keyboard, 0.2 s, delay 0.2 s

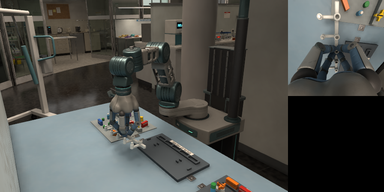R -85 422 810, -1 100 0, 99 1 -10, 8, tips 0 -11 156, 14 0 156, 0 15 157, -12 0 156. Base. Camera 502, -1 32 95, 100 3 0

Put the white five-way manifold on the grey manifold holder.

> d46 s15 e2 x8
